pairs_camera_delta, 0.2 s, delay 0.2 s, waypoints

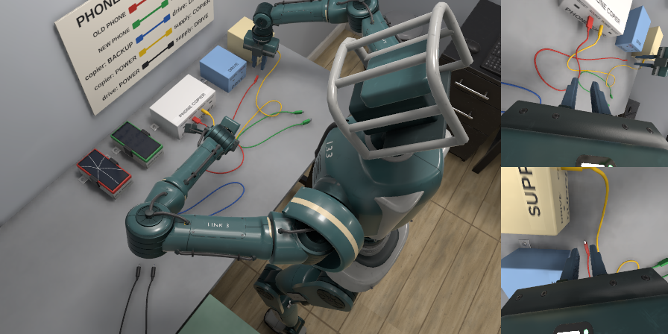R 29 -360 1459, -7 51 86, 93 34 -13, 21. L -75 -87 1196, 0 -11 99, 52 -85 -9, 24. Base. Camera 1122, 5 -52 -85

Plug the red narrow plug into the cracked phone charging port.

R: position x=+1 y=+0 z=-1 rotation rx=-0.3 ry=-0.3 rz=-0.3 | L: position x=+26 y=+25 z=-35 rotation rx=+9.2 ry=+6.3 rz=-2.7 | base forward=+0 left=+0 turn_left=+0.0
